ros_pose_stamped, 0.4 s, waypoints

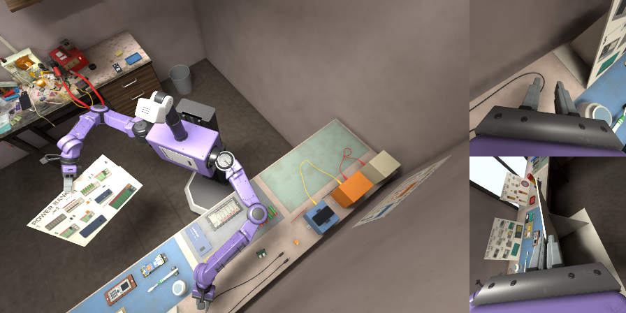R 485 -370 390, 81 9 -58, -27 -82 -50, 7. L 697 386 130, 66 14 -74, 21 -98 0, 30. Base. Camera 458 510 1363, -38 -21 -90, -39 92 -5
right_pose: {position: {x: 0.4847, y: -0.3698, z: 0.3899}, orientation: {x: -0.854, y: 0.244, z: -0.426, w: 0.171}}
right_gripper: {position: 0.0068}
left_pose: {position: {x: 0.6965, y: 0.3859, z: 0.1304}, orientation: {x: -0.928, y: -0.099, z: -0.358, w: 0.038}}
left_gripper: {position: 0.0303}
base: {forward: 0.0000, left: 0.0000, turn_left: 0.000}

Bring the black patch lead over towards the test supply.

right_pose: {position: {x: 0.4843, y: -0.3697, z: 0.3908}, orientation: {x: -0.854, y: 0.241, z: -0.428, w: 0.173}}
right_gripper: {position: 0.0003}
left_pose: {position: {x: 0.7122, y: 0.3914, z: 0.0726}, orientation: {x: -0.928, y: -0.103, z: -0.356, w: 0.042}}
base: {forward: 0.0008, left: 0.0000, turn_left: 0.000}
